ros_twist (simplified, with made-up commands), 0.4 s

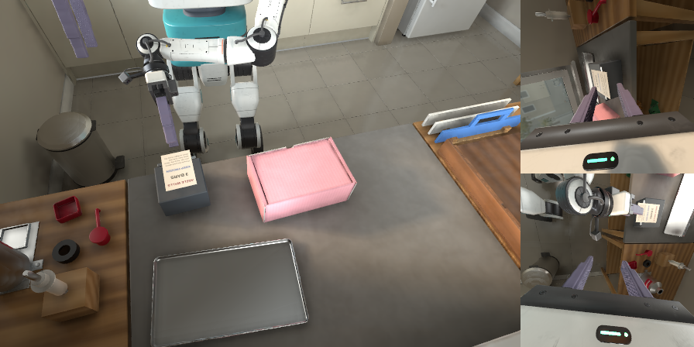R 391 -274 1047, 28 0 -96, 96 2 28, 68. L 536 -114 855, 86 13 -49, -49 -9 -87, 48. Base. Camera 1084 37 1473, -55 9 -83, 14 99 2

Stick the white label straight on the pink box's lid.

right_twist: {linear: {x: 0.000, y: 0.000, z: 0.000}, angular: {x: 0.00, y: 0.00, z: 0.00}}
right_gripper: {position: 0.068}
left_twist: {linear: {x: 0.072, y: 0.015, z: -0.009}, angular: {x: 0.00, y: 0.00, z: -0.01}}
left_gripper: {position: 0.048}
cmd_vel: {linear: {x: 0.000, y: 0.000}, angular: {z: 0.000}}
